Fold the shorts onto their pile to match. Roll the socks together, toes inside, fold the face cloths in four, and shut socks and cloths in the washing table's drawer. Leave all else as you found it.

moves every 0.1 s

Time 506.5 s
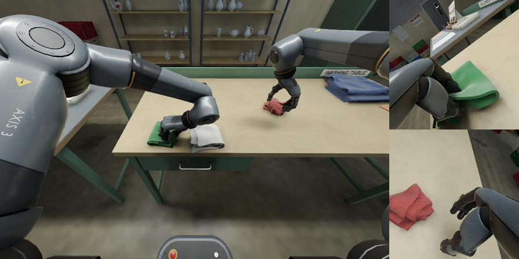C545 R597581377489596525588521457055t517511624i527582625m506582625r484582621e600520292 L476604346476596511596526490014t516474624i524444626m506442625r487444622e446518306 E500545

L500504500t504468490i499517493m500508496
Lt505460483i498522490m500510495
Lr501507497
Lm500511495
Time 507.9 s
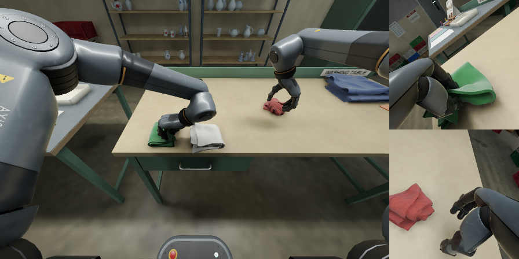C545 R597581377489596525588521457055t517511624i527582625m506582625r484582621e600520292 L475602346481598510597520490004t516466623i524445626m506444625r487451620e442516305 E500545

L495492500498501495500
L495492499499502496500
L494493499500502497500t505463482i498525488m500512494
L494493498500502497500
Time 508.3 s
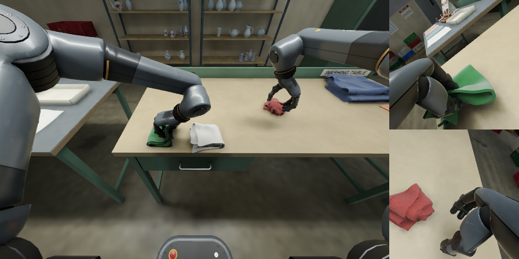C545 R597581377489596525588521457055t517511624i527582625m506582625r484582621e600520292 L473599345487599509598514487004t516467623i524446626m506445625r487451620e436514303 E500545

L494493498499502497500
L494493499499502497500
L496495499
L499498499500501499500
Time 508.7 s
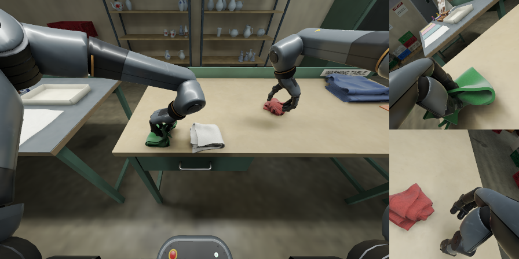C545 R597581377489596525588521457055t517511624i527582625m506582625r484582621e600520292 L471596345491599508598511485004t516467623i524446626m506445625r487451620e432512301 E500545

hold
hold
L500504501500499501500
L500507501501499502500
